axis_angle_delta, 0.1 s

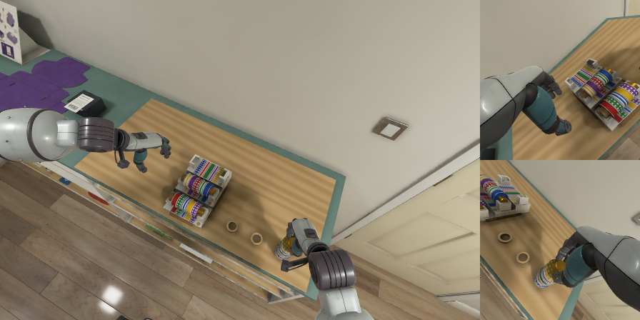R 582 -368 165, 1 0 -100, 94 33 1, 27, tips 22 34 153, 30 82 155, 6 81 155. L 610 199 214, 0 0 -100, -96 27 0, 74, tips 22 -11 153, 30 -104 155, 5 -105 155. Base. Camera 280 -222 944, 55 16 -82, 42 -90 10

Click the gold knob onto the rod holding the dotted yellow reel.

right position: 0.0 0.0 0.0; gripper: 2.1; thumb: 0.0 0.7 -0.2; index: 0.0 -0.6 -0.2; middle: 0.0 -0.3 -0.2
left position: 0.0 0.0 0.0; thumb: 0.0 0.0 0.0; index: 0.0 0.0 0.0; middle: 0.0 0.0 0.0
base: 0.0 0.0 0.0
